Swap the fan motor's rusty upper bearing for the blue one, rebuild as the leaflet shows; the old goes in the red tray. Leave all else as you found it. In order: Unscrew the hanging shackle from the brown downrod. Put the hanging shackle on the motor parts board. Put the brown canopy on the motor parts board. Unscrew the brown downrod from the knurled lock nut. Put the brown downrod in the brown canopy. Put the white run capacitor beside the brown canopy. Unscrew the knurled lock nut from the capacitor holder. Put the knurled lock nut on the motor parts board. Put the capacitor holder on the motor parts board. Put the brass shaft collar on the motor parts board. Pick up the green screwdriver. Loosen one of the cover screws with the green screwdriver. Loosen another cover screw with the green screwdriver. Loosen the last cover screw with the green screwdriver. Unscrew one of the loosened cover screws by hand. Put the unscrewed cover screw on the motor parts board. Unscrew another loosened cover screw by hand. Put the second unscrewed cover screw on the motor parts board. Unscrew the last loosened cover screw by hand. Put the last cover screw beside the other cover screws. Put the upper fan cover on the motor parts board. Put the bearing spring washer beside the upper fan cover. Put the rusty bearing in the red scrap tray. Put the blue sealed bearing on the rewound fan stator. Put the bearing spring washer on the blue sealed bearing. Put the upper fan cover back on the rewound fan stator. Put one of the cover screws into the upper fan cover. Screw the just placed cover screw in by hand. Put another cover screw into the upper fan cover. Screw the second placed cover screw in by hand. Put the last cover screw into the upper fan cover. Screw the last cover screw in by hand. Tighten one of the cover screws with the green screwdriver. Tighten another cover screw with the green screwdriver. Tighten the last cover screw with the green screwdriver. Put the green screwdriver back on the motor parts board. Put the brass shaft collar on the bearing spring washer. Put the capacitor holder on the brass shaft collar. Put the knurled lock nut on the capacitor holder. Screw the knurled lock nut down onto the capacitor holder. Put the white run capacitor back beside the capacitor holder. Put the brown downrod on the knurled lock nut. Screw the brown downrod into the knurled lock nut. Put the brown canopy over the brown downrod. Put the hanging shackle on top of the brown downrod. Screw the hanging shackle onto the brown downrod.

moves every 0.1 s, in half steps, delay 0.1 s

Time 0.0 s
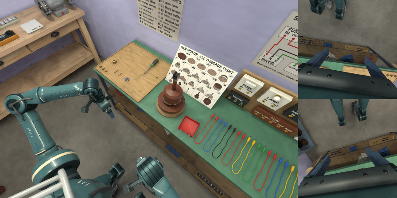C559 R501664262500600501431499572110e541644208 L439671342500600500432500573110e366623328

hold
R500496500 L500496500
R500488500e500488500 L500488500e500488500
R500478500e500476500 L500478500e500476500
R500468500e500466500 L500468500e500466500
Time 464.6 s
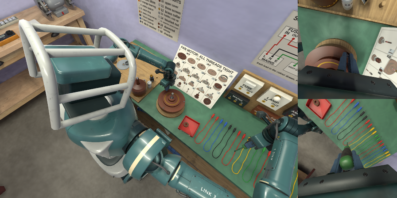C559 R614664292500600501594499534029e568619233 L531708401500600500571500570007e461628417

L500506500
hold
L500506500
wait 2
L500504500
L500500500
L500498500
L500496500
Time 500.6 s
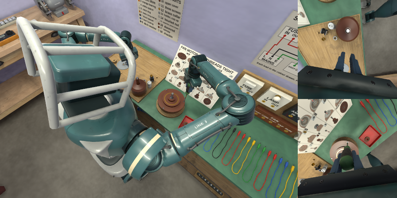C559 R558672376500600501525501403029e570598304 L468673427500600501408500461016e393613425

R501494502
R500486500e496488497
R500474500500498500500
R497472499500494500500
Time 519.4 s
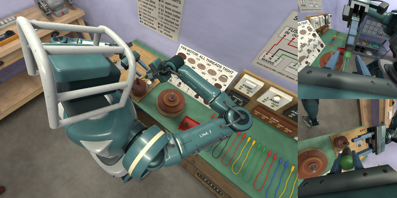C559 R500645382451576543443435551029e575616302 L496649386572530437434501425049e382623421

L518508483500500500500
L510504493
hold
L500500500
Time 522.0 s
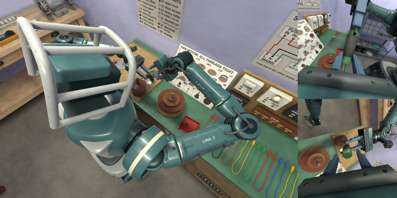C559 R507634376452576543443435551055e577612293 L499650384572530438434501425027e385623422

R524520481486512503500 L509528547506482506500
R532532471478518505500 L513538575508474511500
R540540465472522508500 L515538596510466515500
R544542463472526511500 L516526607508464516500
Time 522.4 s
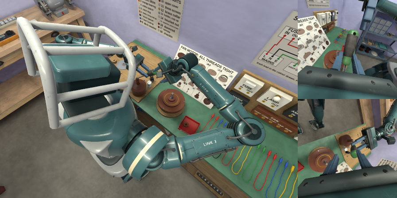C559 R513639371454580538451441564055e579613287 L501657396578538451447500415027e384622422

R543540461473526512500 L516514611508464516500
R543540461475526513500 L514508612507464517500e514468504
R541540462476526515500 L514508612507462517500e522464507
R542540464475524518500 L513506613505462518500
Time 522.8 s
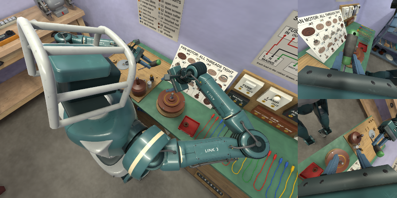C559 R524649362452582531474453584055e580617277 L505660423583551478475500403027e386617423

R540538465475524518500e501512454 L512508612503464519500
R540538465478526518500 L512508612503464519500
R539536463479526520500 L513508613503462519500
R539538463481524524500 L512506612500464518500e547480511
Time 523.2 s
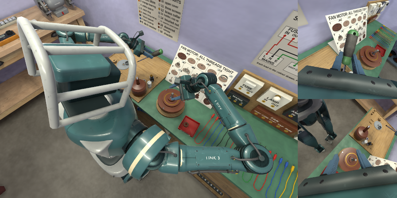C559 R531656355447580527494464593055e580621267 L507661444579561498498500400027e394609425

R540538465484524525500 L510512608499464519500e551488511
R539536468485526524500 L508524596498464517500e554496512
R539536468485526524500 L505542579498464517500e553500510
R539536468486524525500 L503572553496464518500e553512510
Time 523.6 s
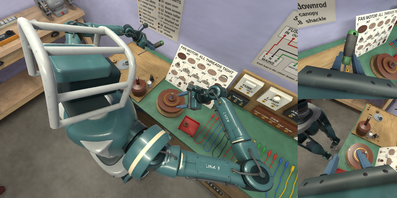C559 R541665347437572529520478596055e578626255 L509666468567572519528500404027e406608427

R539536468490524528500 L500594534493464517500e553524510
R539534468492526527500 L498606526493464517500e553538510
R539534468492526527500 L498608522491464516500e558540508
R540534470494524528500 L497608520490464515500e563538503
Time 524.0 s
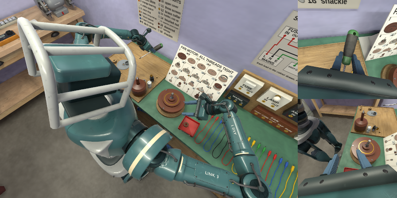C559 R549672341430562536538490592055e575628246 L509685474552580530550500414027e418615429

R536530474497520524500 L497608520490464515500e568546500
R526520481499516519500 L495608521490462515500e572552496
R515512490499510512500 L496602518489466513500e569554489
L496594514490472510500
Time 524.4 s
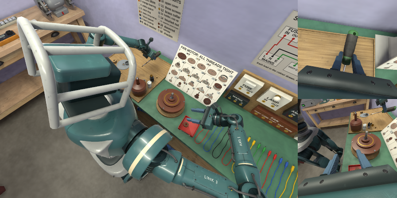C559 R556678336426550545552500585055e573631242 L508711480532588535574500432027e432626428

L498576508494482506500
L499558503497492504500
L500538500
L500522500
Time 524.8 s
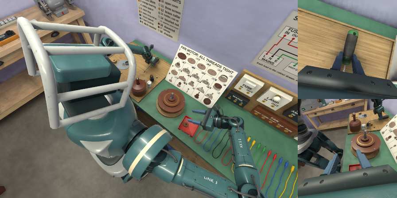C559 R556678336426550545552500585055e573630242 L508723481527590535579500439027e440635426

L500510500
hold
hold
L499504498500500500516
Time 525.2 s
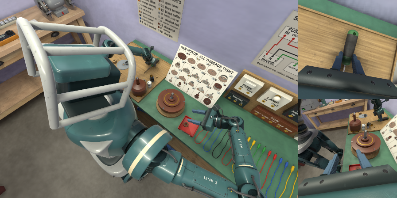C559 R556678335426550545552500585055e573630242 L507724481527590535579500439028e440636425

hold
hold
hold
L500490500
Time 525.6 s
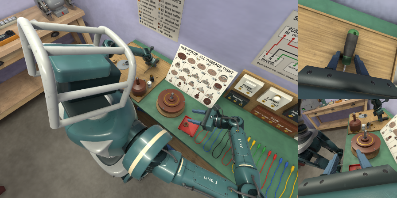C559 R556678336426550545552500585055e573630242 L507725481527590535579500439044e440636426

L500476500
L500456500
L500442500
L500446496498500501490
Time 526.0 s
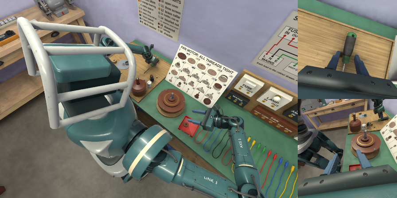C559 R556678336426550545552500585055e573630242 L508716481527590535579500439044e437630427

L497472486493498504500
L493492465489496508500
L490502442481494515500
L487504425475490518500
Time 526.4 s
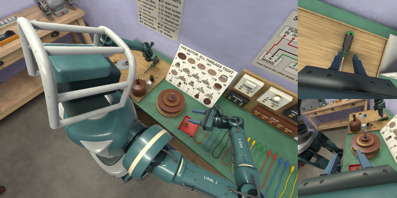C559 R556678336426550545552500585055e573630242 L506713472519595526581500442034e436626428

L488504418472490519500
L487506416472490519500
L487506416472490519500
L489504429476492515500
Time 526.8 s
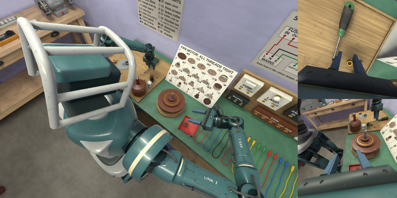C559 R556678336426550545552500585055e573630242 L504714456506599509585500447034e438625427

L492502447481494510500
L495502469488496507500
hold
hold
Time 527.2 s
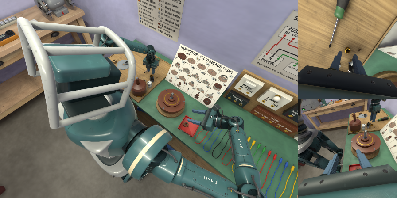C559 R556678336426550545552500585055e573630242 L503714448501600500587499450034e439625427

L500500500
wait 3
L500508500
L502520499
L502538499
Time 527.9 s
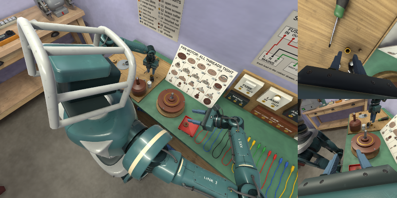C559 R556678336426550545552500585055e573630242 L503716448500600500587499450034e440626427

L502546499
L500538500
L500522500e514510497
L500510500
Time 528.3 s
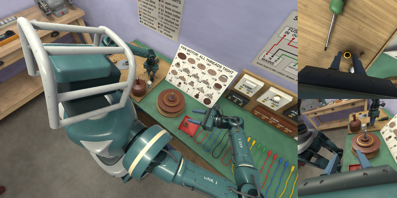C559 R556678336426550545552500585055e573630242 L503724448500600500587499450034e442631426

hold
L500500500
L500500500500500500480
hold
hold
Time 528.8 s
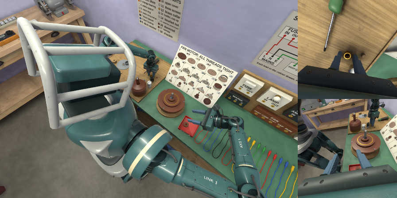C559 R556678336426550545552500585055e573630242 L503724448501600500587499450026e442631426

hold
L500498500
L500494500
L500490500
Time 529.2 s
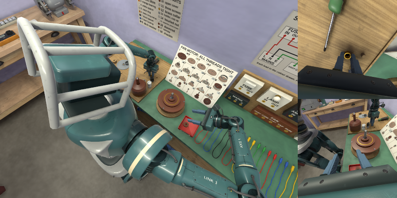C559 R556678336426550545552500585055e573630242 L503724448501600500587499450020e442630426

L500482500500500500490
L500476500
L500476500
L500480500
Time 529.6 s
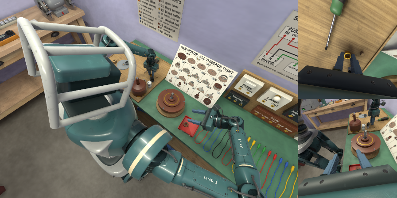C559 R556678336426550545552500585055e573630242 L503719448501600500587499450020e441627426

L500488500
hold
hold
hold
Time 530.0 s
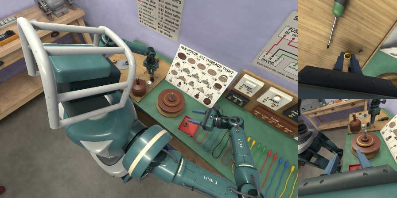C559 R556678336426550545552500585055e573630242 L503718448501600500587499450020e440627426

L500484500500506500500
L500462500500514500500
L500432500500522500500
L500412500500530500500
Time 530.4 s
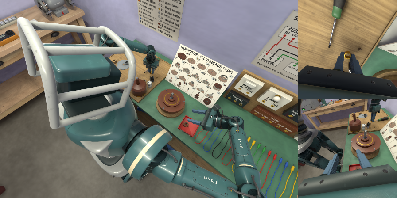C559 R556678336426550545552500585055e573630242 L503707448501600500580499439020e438622427

L500400500500536500500
L499398498499536503500
L502398499499536503500
L503402496498538501500
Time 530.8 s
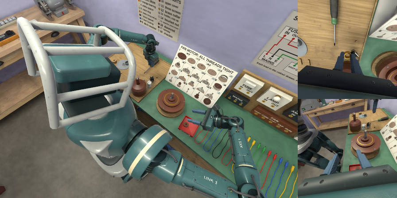C559 R556678336426550545552500585055e573630242 L503688448500600500563500422020e434612427

L511424478500538500500
L522448457500536500500e507468492
L534474432500536500500e522476491
L543492414500536500500e533486489
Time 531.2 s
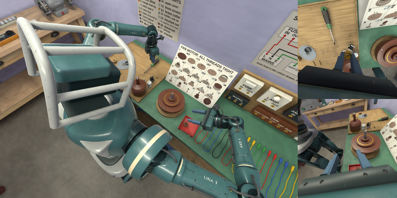C559 R556677336426550545552500585055e573630242 L507675439501600500539500408020e435605426

L546500408500536500500e541492487
L546500408500536500500
L546500408498536501500
L546500408498538501500
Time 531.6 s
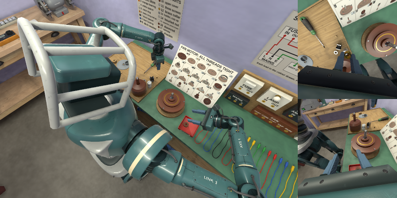C559 R556678336426550545552500585055e573630242 L518676417500600500509500400020e444604423

L546500408499536498500
L546504408499536498500
L545512410500536500500
L545520410500538500500
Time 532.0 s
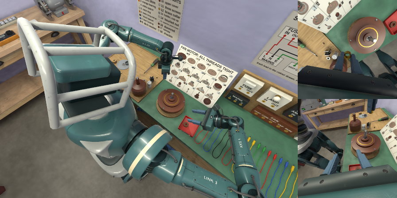C559 R556678336426550545552500585055e573630242 L528677397500600500482500402020e456605417

L543526414500536500500e560512464
L540528418499534498500e559516462
L531522438499526498500e545516469
L521516459500518500500e527512479
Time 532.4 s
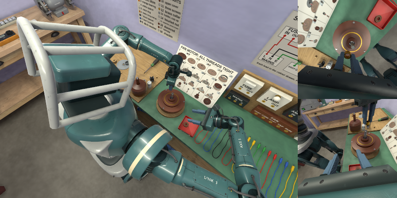C559 R556678335426550545552500585055e573630242 L535682382500600500461500408020e468608410

L510508481e514504488
L503502494
hold
L500500500
hold
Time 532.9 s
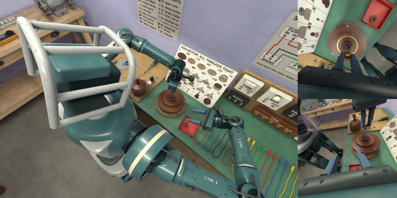C559 R556678336426550545552500585055e573630242 L537683380500600500458500409020e470608408

hold
L500502500
L498504501
L498508501
L498510501
L500514500
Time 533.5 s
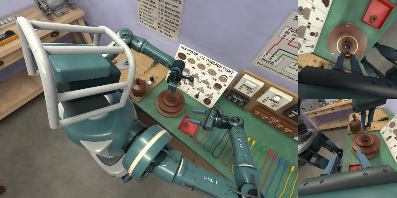C559 R556678336426550545552500585055e573630242 L537685380500600500458500409020e470609408

L500520500
L500536500
L500550500
L500562500
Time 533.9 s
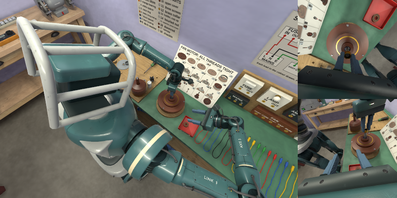C559 R556678336426550545552500585055e573630242 L537692380500600500458500409020e472613408

L500560500
L500542500
L500522500
hold
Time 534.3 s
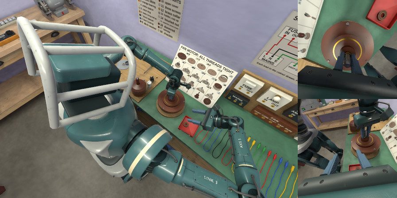C559 R556678336426550545552500585055e573630242 L537702380500600500458500409020e473619408

hold
hold
L500500500500500500515
L500500500500500500514
hold
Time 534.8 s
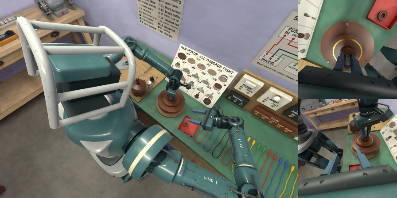C559 R556678336426550545552500585055e573630242 L537702380500600500458500409025e473619408

hold
L500492500
L500474500
L500450500
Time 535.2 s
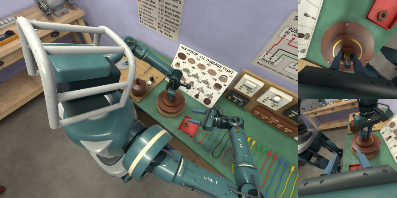C559 R556678336426550545552500585055e573630242 L537700380500600500458500409034e472618408

L500430500
L494436506500500500521
L487462514500498500500
L475486534500494500500
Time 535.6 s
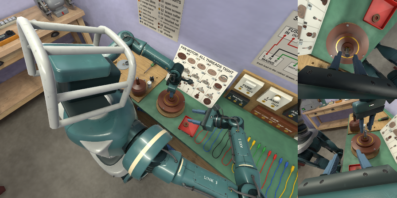C559 R556678335426550545552500585055e573630242 L535687381500600500459501409048e469611410

L456496557498492501500
L440500575498488501500e433484545
L432500581500486500500e426484544
L430500582500486500500
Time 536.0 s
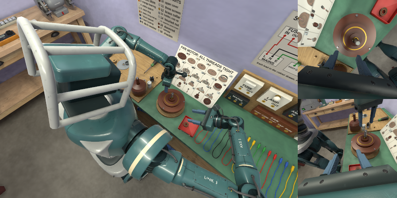C559 R556678336426550545552500585055e573630242 L524687396501600500466500406055e456608419

L432500581500488500500
L431502584501488502500
L431500584501486502500
L431500584500486500500
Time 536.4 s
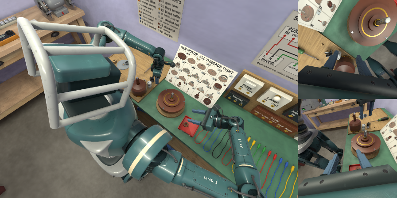C559 R556678336426550545552500585055e573630242 L511687412500600500474500403055e438608426

L432500581500486500500
L432500581501486502500e429500511
L433500583501486502500e433498506
L433500583500488500500
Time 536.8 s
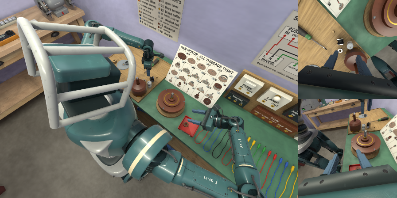C559 R556677336426550545552500585055e573630242 L496687429501600500485500401055e423609428

L431500584500488500500
L431502584500486500500
L434506580501486502500
L435516578501486502500
